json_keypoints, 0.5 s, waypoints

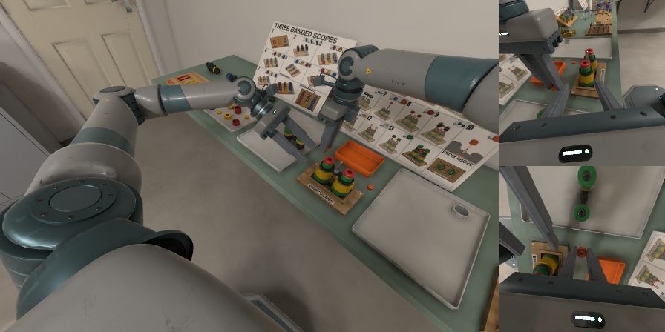R 656 147 57, -1 0 -100, 98 -19 -1, 24. L 566 179 83, 10 -86 -50, -99 -11 -1, 64. Base. Camera 118 52 495, 53 41 -74, 61 -79 0
{"right": {"points": [657.0, 147.0, 176.8, 634.1, 151.0, 57.0, 677.1, 142.6, 56.5]}, "left": {"points": [553.6, 282.0, 143.3, 523.8, 174.1, 82.9, 607.3, 183.6, 83.4]}, "base": [0.0, 0.0, 0.000]}

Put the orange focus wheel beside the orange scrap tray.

{"right": {"points": [657.6, 147.2, 134.2, 647.7, 149.4, 14.2, 667.3, 145.6, 14.2]}, "left": {"points": [541.9, 268.6, 135.7, 511.3, 161.0, 75.2, 594.9, 169.8, 75.7]}, "base": [-0.1, 0.1, 0.001]}
